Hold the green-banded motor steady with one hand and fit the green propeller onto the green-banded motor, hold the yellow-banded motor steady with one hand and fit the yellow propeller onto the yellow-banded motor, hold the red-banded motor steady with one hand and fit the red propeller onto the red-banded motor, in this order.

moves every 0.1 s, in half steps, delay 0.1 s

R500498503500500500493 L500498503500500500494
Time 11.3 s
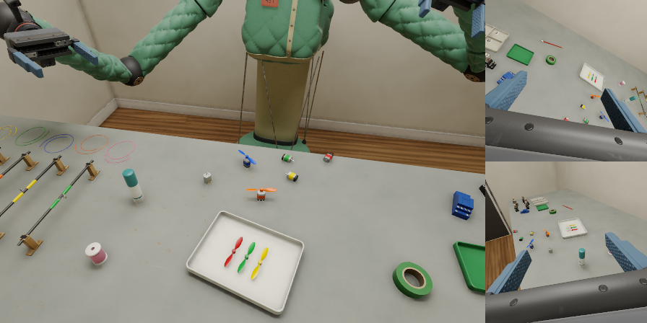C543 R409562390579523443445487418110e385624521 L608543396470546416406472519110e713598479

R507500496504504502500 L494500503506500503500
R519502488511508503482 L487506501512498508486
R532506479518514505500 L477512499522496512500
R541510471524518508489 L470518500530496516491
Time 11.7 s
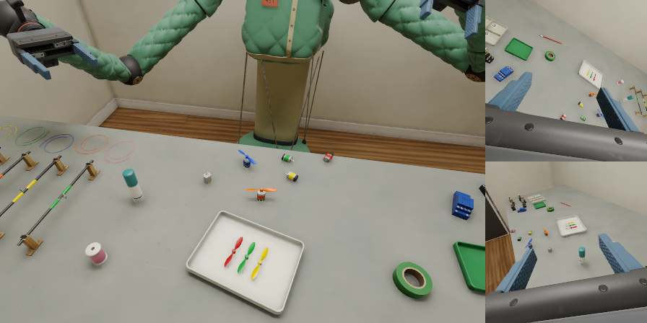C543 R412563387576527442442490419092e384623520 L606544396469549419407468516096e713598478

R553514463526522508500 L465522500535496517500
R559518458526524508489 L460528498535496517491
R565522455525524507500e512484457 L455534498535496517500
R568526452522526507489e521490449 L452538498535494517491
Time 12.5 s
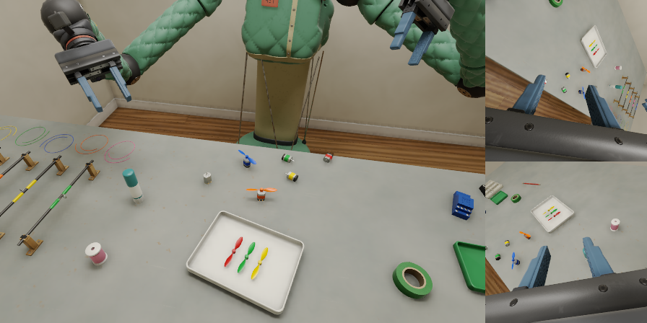C543 R438574367550556434417508444049e387615506 L587560393460575447418445485060e697602458

R575536449514528506500e550502433 L441554497536492513500e454524466
R574538447512528505491 L438556497535492512491e467510473
R574536447510528505500 L441558497535492512500e463516477
R573538450510530505493 L441560497536490510492e446536476
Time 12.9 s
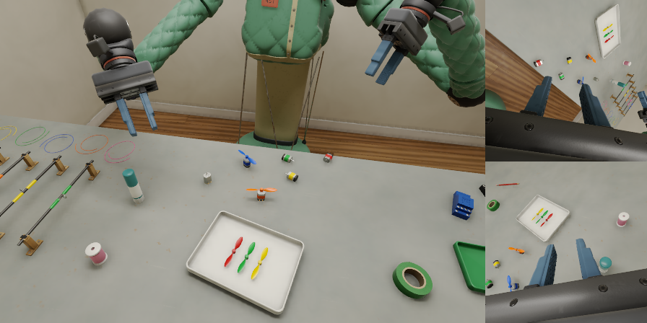C543 R454583355534565432407509463030e396615493 L575573392455582465424444466042e688606452

R572542451508530506500 L441562497536490510500
R572542448507530505497 L439562495535490509500
R572544448507530505500 L439564495536490508500
R571542450504530504500 L441564497536490508500
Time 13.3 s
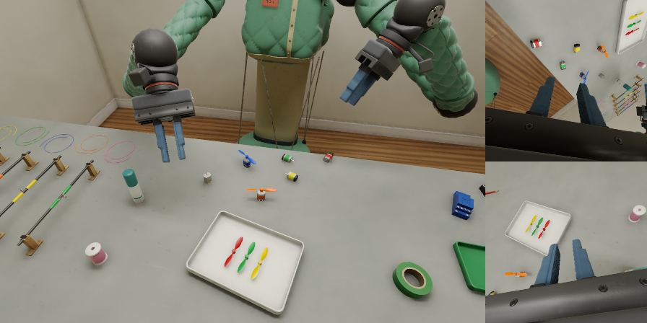C543 R470592344516570431401508485020e409616481 L562586390451586484431451447034e678614448

R571542450503530506500 L442564498537490505500e453530486
R570544453501532504500e571492447 L445560499537490505500e470508484
R570546453500534506500e548460443 L448558496537490505500e467514487
R563544454497534506500e530436443 L453556496535490503500
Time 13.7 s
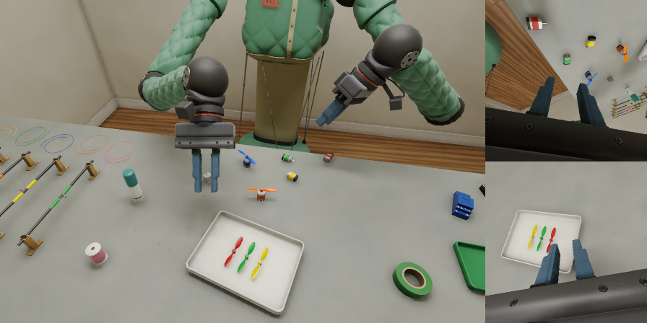C543 R485602333498572431400504508020e425616470 L551600389448585505438466430034e669620445

R560544456497532506500e536432441 L455556498537490502500
R556542460494532505500e547438442 L458552498535490500500
R550538466494530505500e552446447 L463544498533490500500
R541530474493526504500e552456456 L472534499528492501500
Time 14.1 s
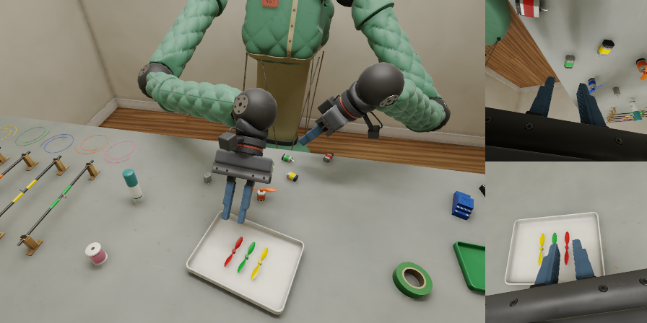C543 R498612323478569431405500531020e431603458 L542613388446581523443485419034e660626444

R531522480494522503500e549462461 L477528502524494500500
R522516486494518503500e543466467 L480522502518496500500
R516508491496512501500e535476476 L486514502513496499500
R506502497e523490487 L496504501506498500500
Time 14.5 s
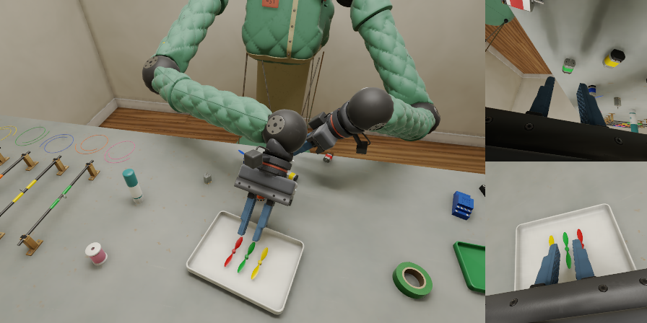C543 R504618319466565433411500545020e439594451 L537619388445576534447499415034e654630444

Re516500494
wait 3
L499496501
R498494504 L497494503
hold
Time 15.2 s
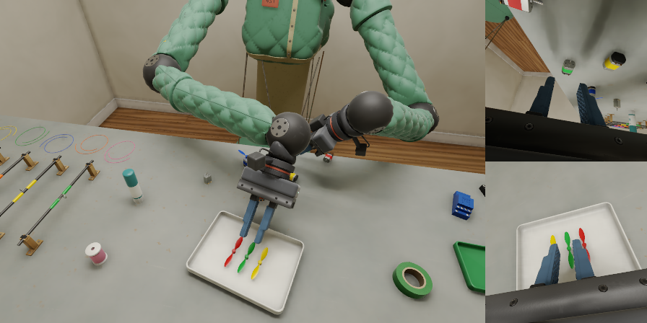C543 R505618318465565433411500546020e440592450 L537619387444575535447500415034e653631444

hold
L500496503
hold
R499500501 L497500503
R495516491e512486489 L488516508
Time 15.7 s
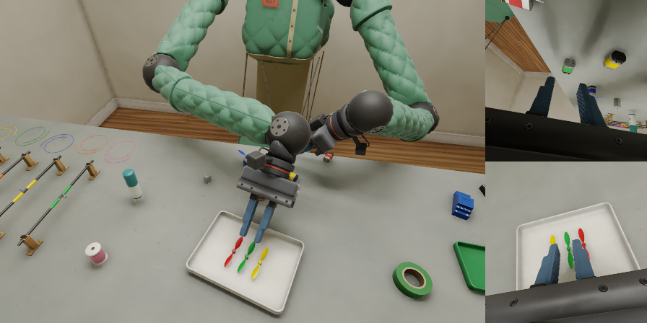C543 R505618318465565433411500546020e440592450 L537619388444575535447500415034e653631444

R490530482e511472485 L481532515
R487534480e512468484 L481538515
R491532487e514474485 L485532511
R495524494e515486489 L491524508
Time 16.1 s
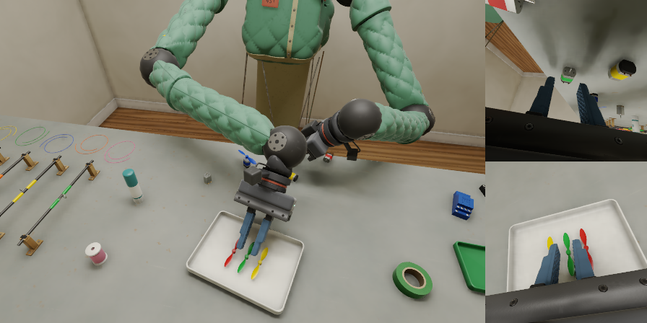C543 R503625315465565433411500546020e440587448 L534626390444575535447500415034e652633446

R496518498e516494491 L494518505
Re515496492 L497508503
hold
hold
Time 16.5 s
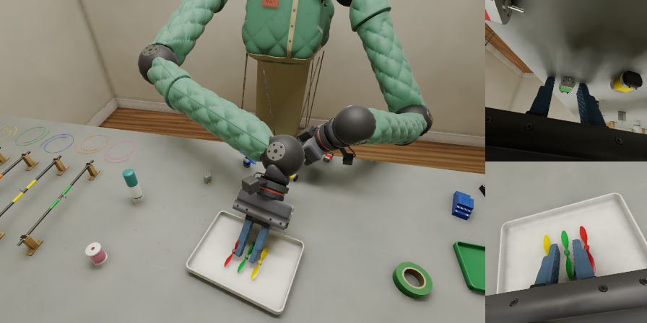C543 R503628314465565433411500546020e439584447 L533629390444575535447500415034e652635448

R500496503500500500493 L500496503500500500491
hold
hold
L499498501
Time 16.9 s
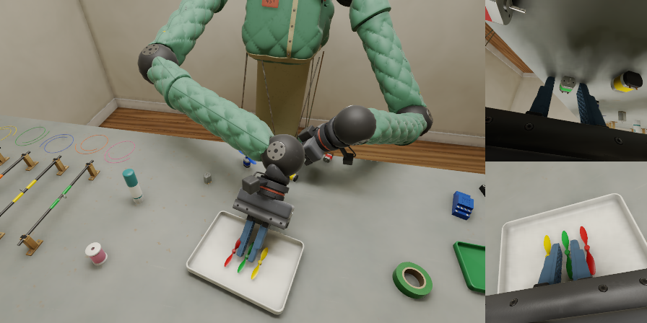C543 R503628314465565433411500546013e439584447 L533629390444575535447500415034e652635448

hold
hold
hold
hold
R498498504500500500487 L500496503500500500494
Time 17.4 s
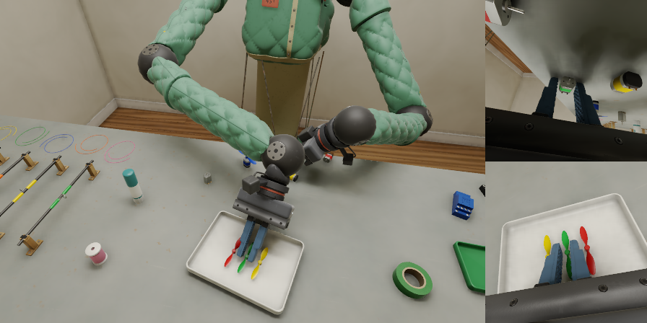C543 R503628314465565433411500546013e439584447 L533629390444575535447500415025e652635448

hold
hold
hold
L499496501499500499494
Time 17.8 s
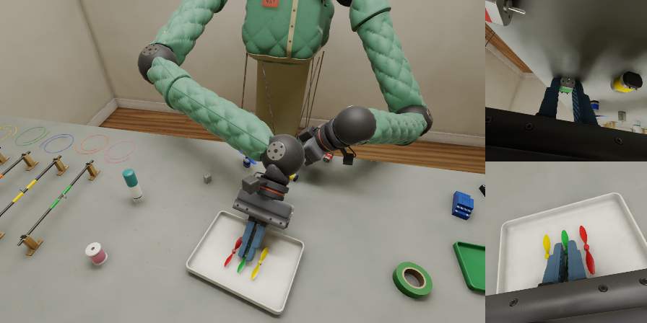C543 R503628314465565433411500546007e439584447 L533629390444575535447500415020e652635448

hold
R499496501
hold
hold
R500490503 L498494504
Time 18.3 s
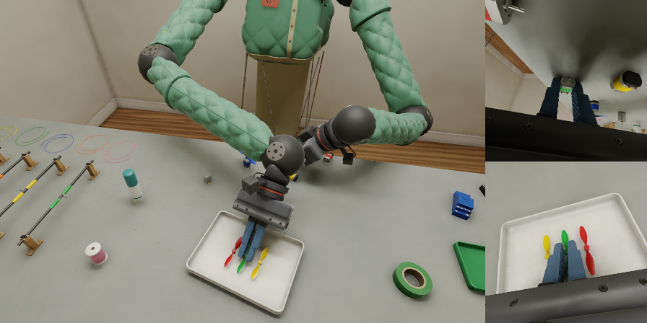C543 R503628314465565433411500546007e439584447 L533629390445576535447500415019e652635447

R500468503e508468488 L498474504497502503500
R500446506503498500500e500430482 L499454501493506504500
R502444514511488501500e491420484 L500456500485514508500
R504460523521478502500e486442494 L500472503475522511500
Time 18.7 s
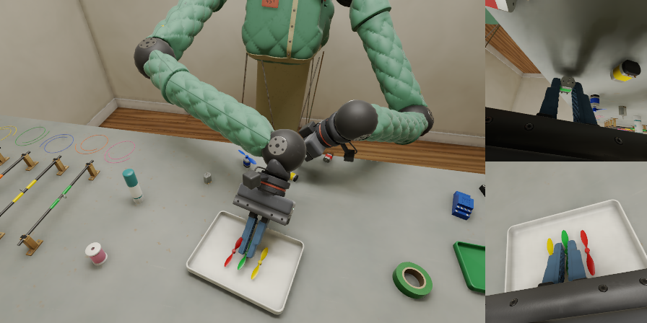C543 R503623314465565433411499546007e438576446 L533625390444576534446497416019e652634446

R507474532528468504500e484470501 L500482503467528517500
R511480539532462503500e483484505 L499484501461532519500
R513480547534454502500e477486507 L499482501456534520500
R517482558534448502500e473482509 L500482503452538519500
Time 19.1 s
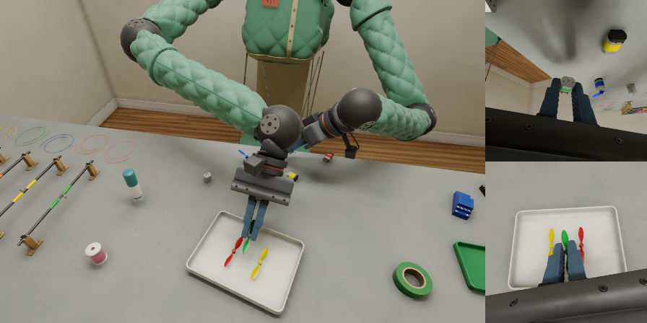C543 R505617320477576440404490525007e431566446 L533621390442576528432473431019e653632446

R518482565531446502500e473490511 L500484503451540517500
R521482568530444500500e474494513 L499486501450540516500
R522486572527442497500e474506516 L500488500448538514500
R523488576524440494500e471514518 L500492503447540516500
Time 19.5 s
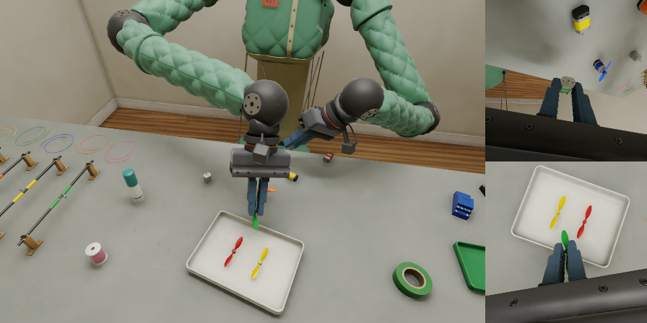C543 R508614332496588453402487484007e423562450 L533618390438577518423446467019e657632448

R523490579520440490500e469518520 L500492503447540513500
R526492582518438487500 L500496503446540511500
R524494581515440487500 L500498500447540510500
R523496582511438485500 L500502500446540509500
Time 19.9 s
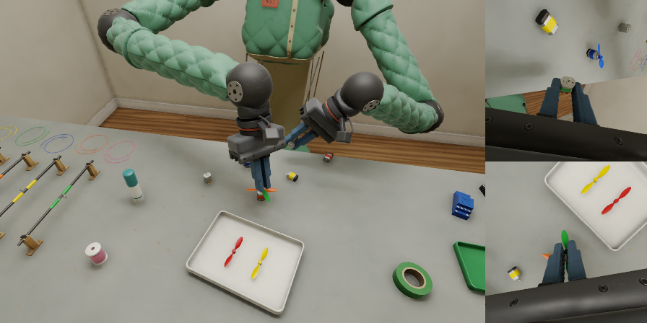C543 R514612348518594470418497443007e414563455 L533617390435575507426435514019e662632450

R524500581507438481500 L500502503446538506500
R524502581504438478500 L500504503443538506500
R522504575501442475500 L499506501445538504500
R520506573500442473500 L500510500445538501500
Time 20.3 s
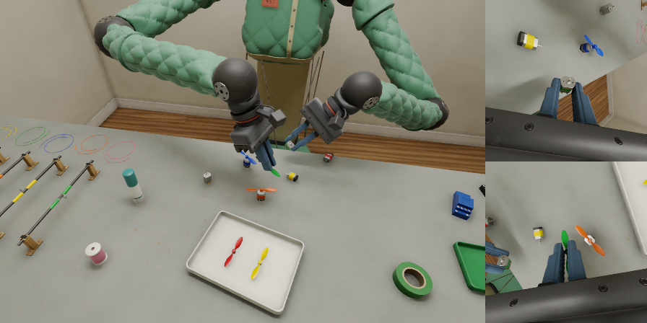C543 R519612364539591487450509414007e408570461 L533618390431573496439446558019e667631454

R518508562497446473500 L500510503449534500500
R517508555493452474500 L500510503452530500500
R512508546493460474500 L500508500459526499500
R509506537493468477500 L499508501466522498500
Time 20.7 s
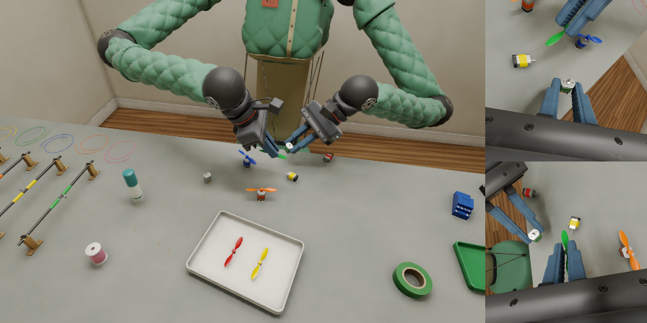C543 R523614378557582504489512401007e404581466 L534621390429569487458474587019e673630457

R508506530493472480500 L497508503472518499500
R507504526493474480500 L500508503476514500500
R506504524494476481500 L501516501482510500500
R505504520494480484500 L500524503489506499500
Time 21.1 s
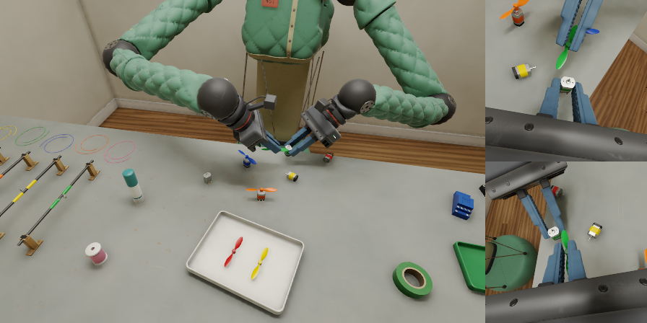C543 R525615384567573513513506401007e404590470 L533623390427566482471494595019e676630459

R503502516494484487500 L498528504494504500500
R504502513496488490500 L499522501
R501500507497494494500 L499512501
R500498506
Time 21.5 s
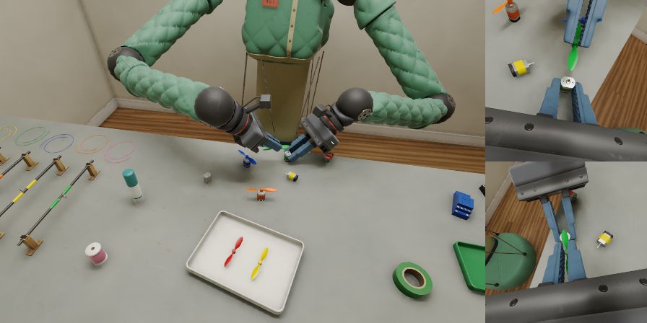C543 R526616387572566519525501403007e405596472 L534629390427565481474499597019e677631462

hold
L500502503500500497500
R501498501
R517502507
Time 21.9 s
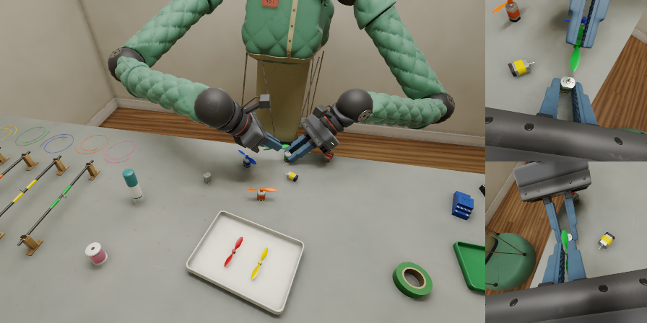C543 R526617388573566520526500403007e405596472 L534629390426565480474500597019e677631462

R532504512
R538506512
R533504510
R522506510
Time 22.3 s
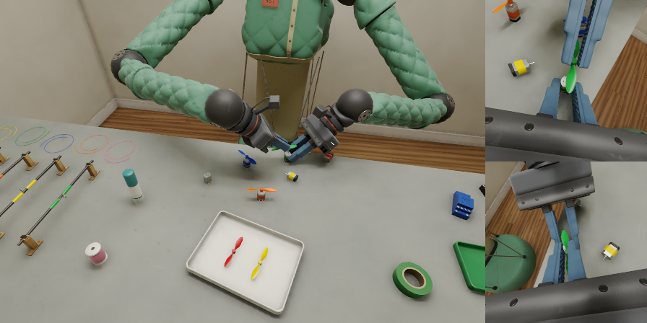C543 R532618389573566520526500403007e407597471 L534629390426565480474500597019e677631462

R511508506
hold
hold
hold
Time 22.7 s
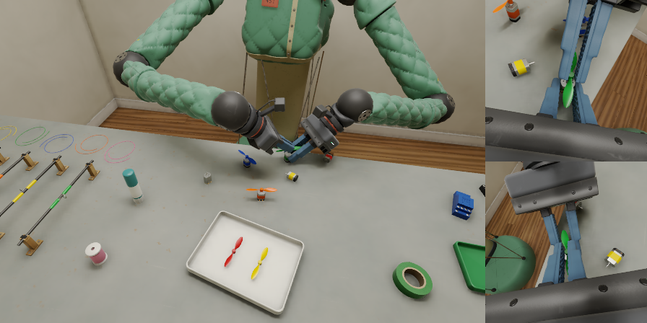C543 R535620390573566520526500403007e409599470 L534629390426565480474500597019e677631462

R500496503
hold
R500498503
hold
R500500503
R500502503
R500504503
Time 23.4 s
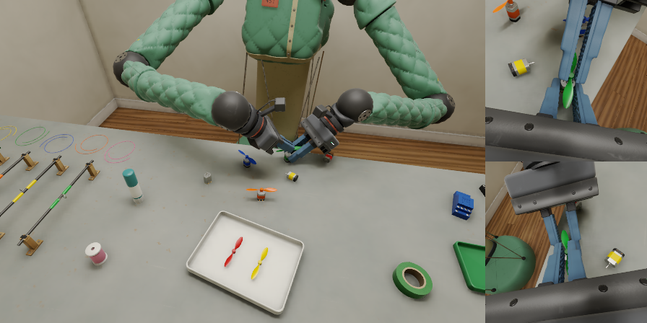C543 R535620390573566520526500403007e409599470 L534629390426565480474500597019e677631462

R497504503
R499506501
R499510501
R500514503
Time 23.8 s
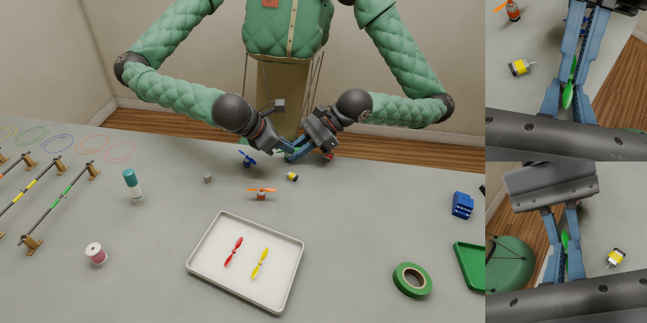C543 R535621390573566520526500403007e409600471 L534629390426565480474500597019e677631462

R500516503
R499516501
R499514501
hold
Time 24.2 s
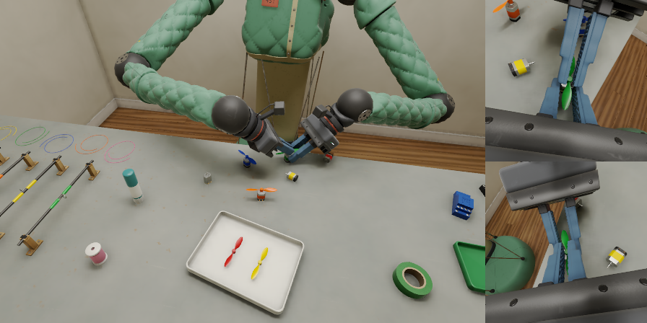C543 R535622390573565520526500403007e409600471 L534629390426565480474500597019e677631462

hold
R497504503
R497496503
hold
R500494503
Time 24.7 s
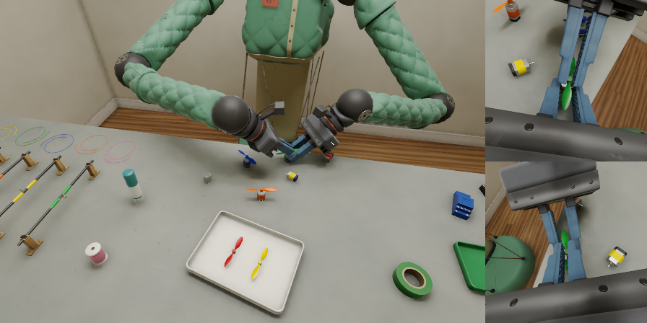C543 R535622390573566520526500403007e409600471 L534629390426565481474500597019e677631462

hold
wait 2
R497496503500500500515 L499500501
L499500501500500497515
hold
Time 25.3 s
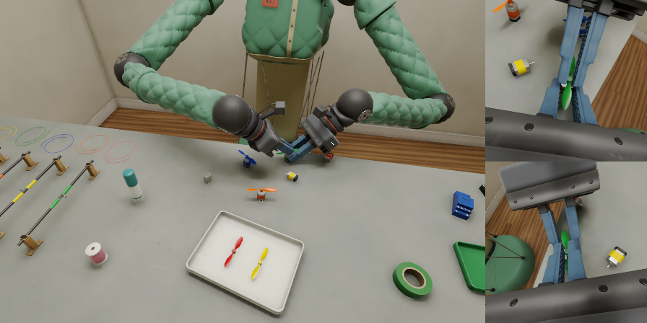C543 R535622390572566519526500403007e409600471 L534629390426565481474500597019e677631462

hold
R500500503
hold
R500498503
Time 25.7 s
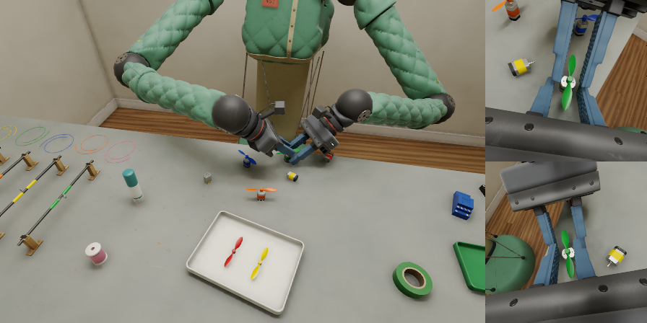C543 R535622390572566520526500403022e409600471 L534629390427566481474500597034e677631462

R497494503 L500494503
R492486500 L508484506
R485478498 L518472508e508494503
R475466496 L531456510e517486504
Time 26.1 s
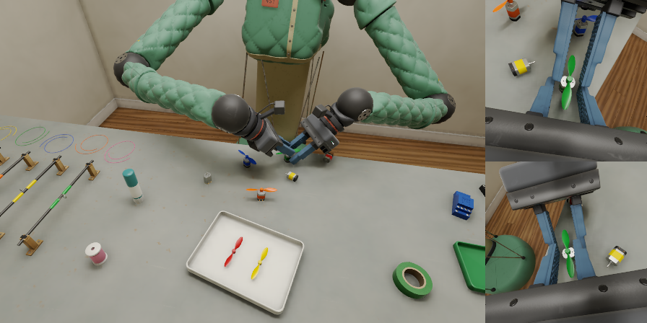C543 R534622390572566520526500403022e408599471 L534628390427566481474500597034e677630462

R469456496 L538448512e528476501
R468454494 L539446513
R472462496 L533452513
R482476498 L519472507
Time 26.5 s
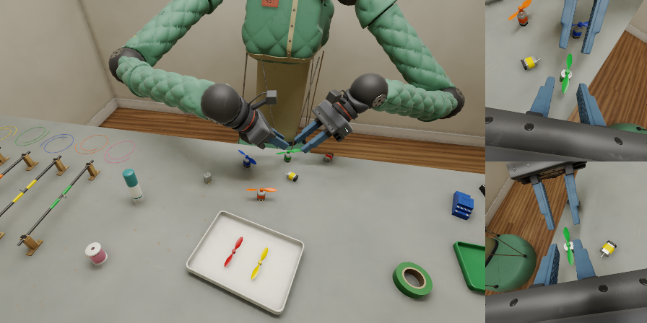C543 R529614388572566519526500403022e405595471 L542618392427566480474500597034e684625463

hold
hold
hold
R499494496501506504500 L503494500497502494500
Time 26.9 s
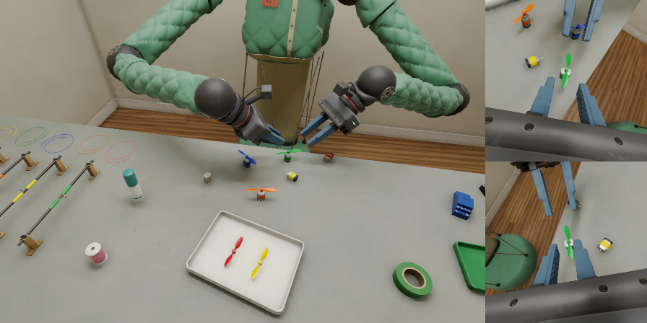C543 R526611388572566520526500403022e404594471 L544615393427566481474500597034e686623463

R496492490505516512500 L507490499493506490500
R494490481508524517500 L509486498492508485500
R493492477510528523500 L510488496491510481500
R492488467510536526500 L513484494490514477500
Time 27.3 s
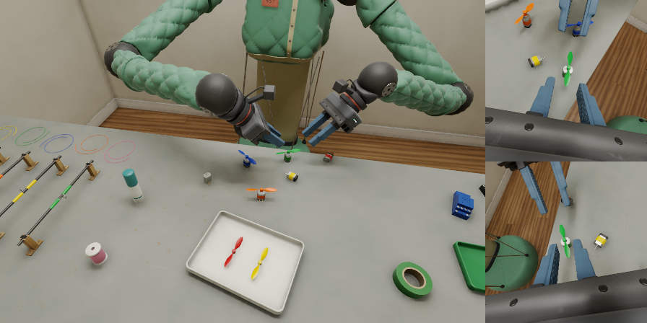C543 R526610385569571515516505401022e404590470 L546614392431570481478505597034e686620461

R491488460510544529500 L518482490487516471500
R487488450508550530500 L523480487485518468500
R486490440507554532500 L529478484483520464500
R485490433506558530500 L533478483484520461500
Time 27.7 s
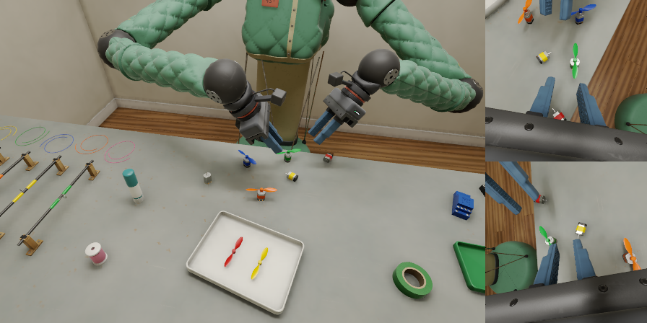C543 R524609376556583502484513402022e405578465 L550611389443580481491517598034e685612453

R484492428501562528500e536438459 L536480481485520460500
R481496425499564525500 L538482479488520460500
R481498423495564521500 L538484479488520460500
R481502420489564518500 L539486478488518460500
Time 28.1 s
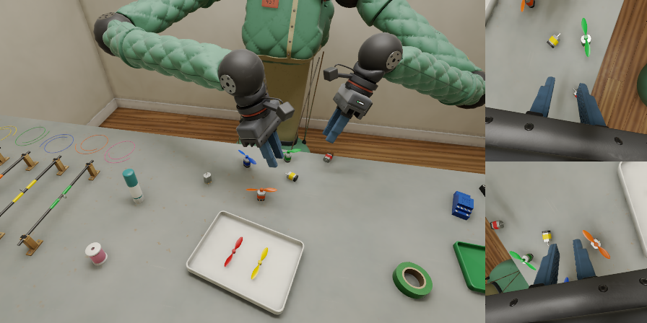C543 R521608361535592484442508419022e411565457 L557608385465591479512527596034e684603445

R483504421485564516500 L539490478489518458500
R481508423482566513500 L539490478489518458500
R483508424480564510500 L539494478492516459500
R483512427477562507500 L538498479492516459500e491448473
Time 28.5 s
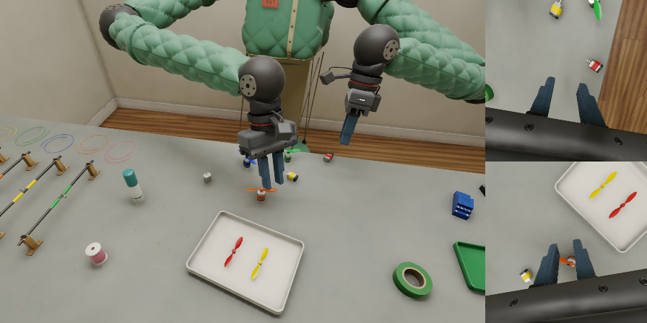C543 R517610344512593465411494455022e420559451 L566606380490596474533528590034e682594438

R485514430474560504500 L535500479494516457500e496428469
R486514440472554501500 L532500482496512460500e493428468
R486516448472548501500 L528502486498510464500e489442473
R488514457473542500500 L522502488496508469500e487450477
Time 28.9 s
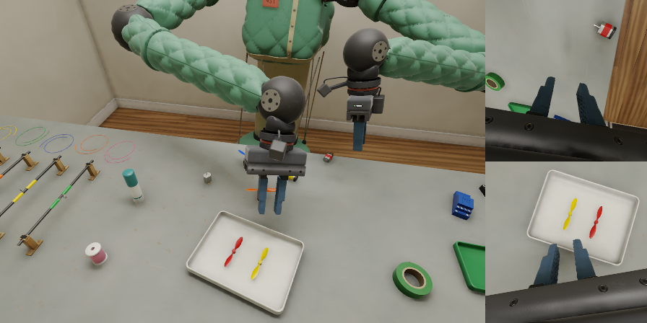C543 R514613329490585449401487498022e430559446 L574607375516594470550519585034e681581433

R493512466475536499500 L519502491497506473500e486452478
R493512471476532497500 L514502495498506477500e485462481
R494510476476528497500 L510502496501504480500e485478484
R494506481478524496500 L507502496501504483500e484484485
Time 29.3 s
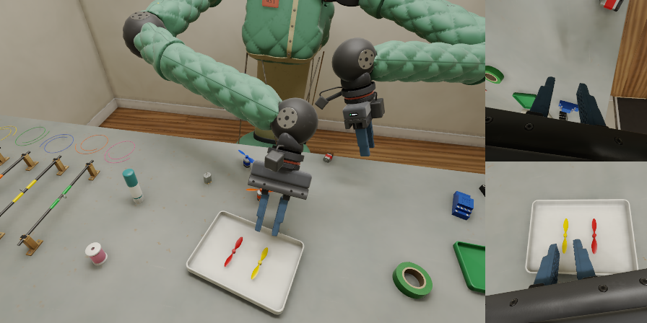C543 R513616320475575439404491527022e437562444 L578608372533589467557509582034e680570429

R495506486480522496500 L506502497499502484500e484480485
R495504488485518498500 L506500497499502487500
R498502491487514498500 L504500499501502489500e486484488
R497500497 L503498500500502492500
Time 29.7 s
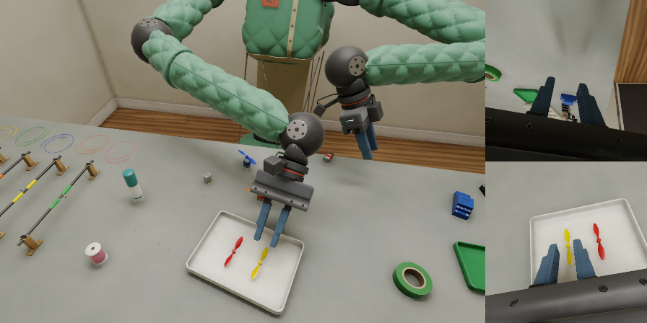C543 R512618316467567434410498543022e441566442 L580609371542585467559502580034e678565426

R499498501497502500500
hold
hold
R493514493
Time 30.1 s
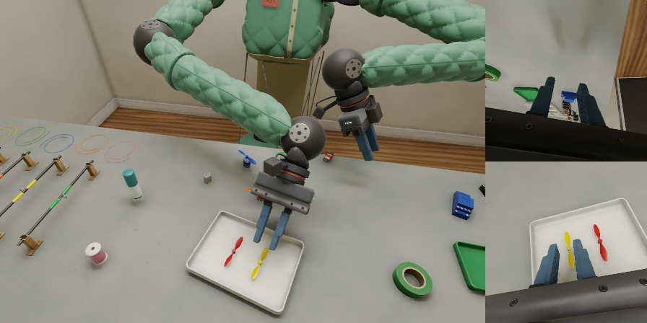C543 R512618315465565433411500546022e442566442 L581610371545583467560500580034e677563426

R488530484
R487538482
R491532487
R493524493
